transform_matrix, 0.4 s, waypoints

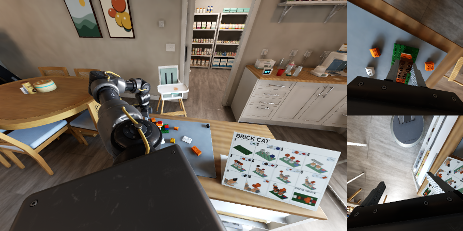R 364 -130 369, 0 0 -100, 0 100 0, 110. L 158 767 107, 0 0 -100, 33 94 0, 31. Base. Head 67 39. Camera 83 79 692, 30 72 -63, 92 -39 0
right matrix: -1.000 0.000 0.000 0.364 0.000 1.000 0.000 -0.130 0.000 0.000 -1.000 0.369; gripper: 0.110
left matrix: -0.943 0.334 0.001 0.158 0.334 0.943 0.002 0.767 0.000 0.002 -1.000 0.107; gripper: 0.031
base: 0.000 0.000 0.000
head: 1.171 0.679

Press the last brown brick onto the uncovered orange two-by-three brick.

left matrix: -0.942 0.335 -0.003 0.158 0.335 0.942 -0.002 0.767 0.002 -0.003 -1.000 0.098; gripper: 0.000
